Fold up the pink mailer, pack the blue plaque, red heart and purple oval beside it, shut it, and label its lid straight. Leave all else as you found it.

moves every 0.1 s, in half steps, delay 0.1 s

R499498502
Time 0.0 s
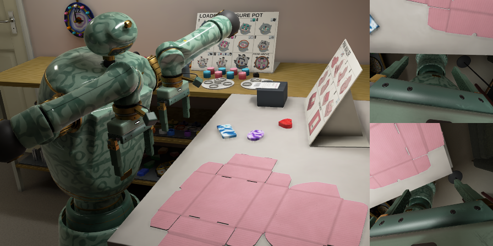C523 R459634505499600499446499416110e396598474 L482644590500600501446501416110e529577643

R499496502 L499496502
R499488502e497488503 L499488502e489478507
R497476500e495474506 L497478500e482462509
R496466502498500499500e492464509 L496468502498500499500e480454512
R497460503e491458511 L497460503e479450514
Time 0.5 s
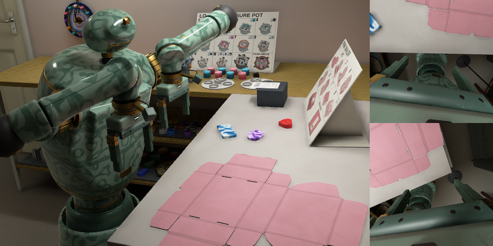C523 R459631505499600499445499416110e396595475 L482642589500600501446501416110e527573644

R499454502e490450512 L499452502e477446515
R499446502e491446514 L499446502e475444515
R499450502e493452512 L499452502e479450514
R499458502e492456509 L499458502e482456509
R500460500e491456511 L500460500e484456507
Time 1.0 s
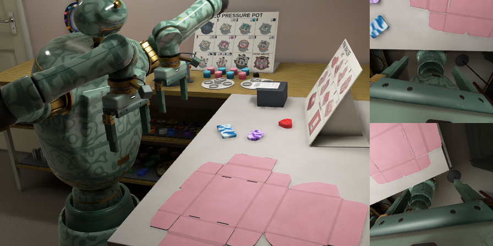C523 R459617505500600499445499416110e394582478 L482628590500600501446501416110e521559648

R500458500e491454511 L499458502e484456507
R499456502e491454511 L499456502e484456507
R499460502e492456509 L500460500e485458506
R500460500e492456509 L500460500e485458506
R500460500e492458509 L500460500e487458507
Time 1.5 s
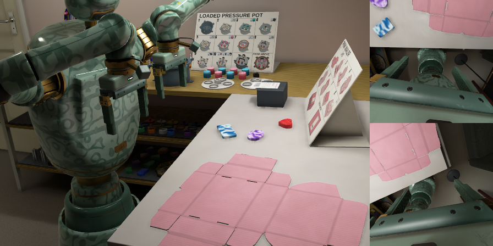C523 R459606505500600499445499416110e392569481 L482617590500600501446501416110e516546651

R499462502e492458509 L499462502e488460506
R499460502e492456509 L499460502e488458506
R500456500e494454511 L500456500e486456504
R500456500e494454511 L498456499e486456504
R500462500e495458509 L499462502e489460504
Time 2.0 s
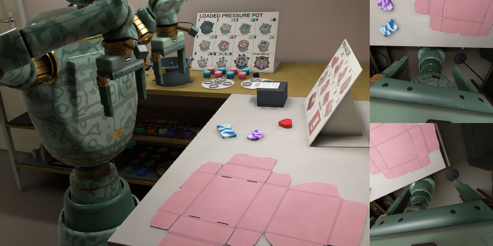C523 R459595505500600499446499416110e391557484 L482605590500600501446501416110e513535653

R500460500e495456509 L500460500e489458504
R500456500e495452509 L500456500e488456506
R500458500e495454509 L500458500e489456504
R500460500e495454509 L500458500e489456504
R500460500e495454509 L500458500e489456504
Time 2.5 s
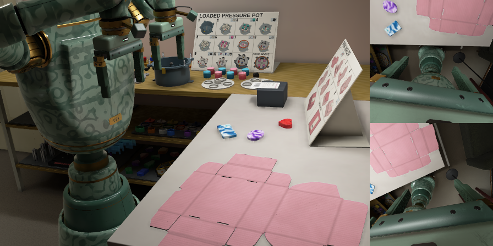C523 R459584505500600499446499416110e390544487 L482594590500600501446501416110e510523654

R500460500e497454507 L500460500e490458502
R500464500e497456507 L500466500e492460501
R500474500e498464506 L500474500e494466498
R500484500e497476503 L500484500e496478499
hold
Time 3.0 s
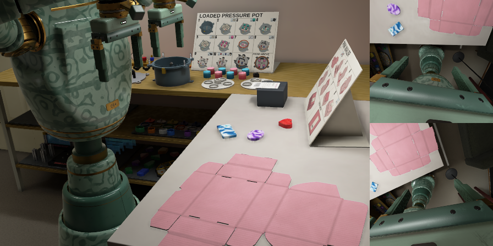C523 R459575505500600499446499416110e389532489 L482585590500600501446501416110e507512654

R500498500
hold
hold
hold
hold
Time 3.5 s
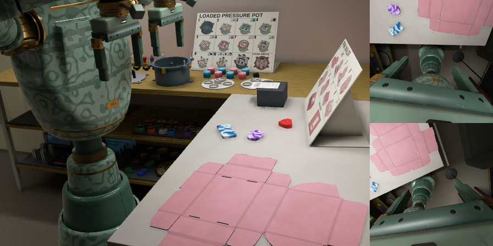C523 R459575505500600499446499416110e389531489 L482585590500600501446501416110e507511654

R500500503503500500500
R504502508504500498500
R509506515508502496500
R514510524512504494500e501504498
R518514532516506493500e500508497
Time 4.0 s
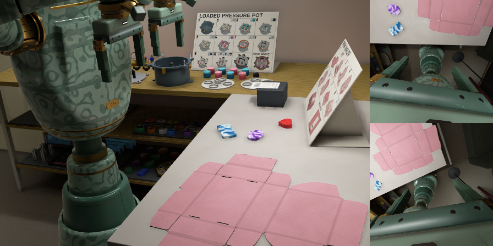C523 R461576507501600504445504417110e390532489 L482585590500600501446501416110e507511654

R523514542522508489500e504516495
R528516551527510489500e501524493
R530514561534514489500e502522494
R533510571541518487500e501528493
R535502577549524488500e501530493
